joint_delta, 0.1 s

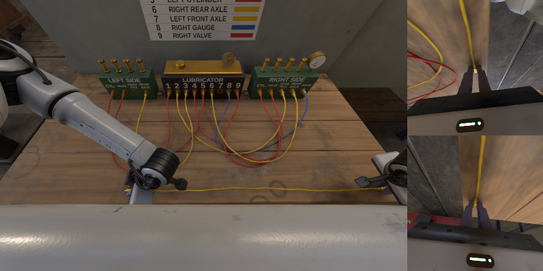R joints 91 101 -124 121 -141 80 -53, 254 -603 17, 0 -57 -82, 100 -1 1, 14. L joints 91 19 -128 130 -100 93 23, 246 237 17, -1 57 -82, -100 -1 0, 14. Torso joints 384. Base. Head 0 57. Camera 140 0 519, 54 0 -84, 0 -100 0

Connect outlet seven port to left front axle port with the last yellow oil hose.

R503506511508505511491486 L508502508507511505501486 E500500
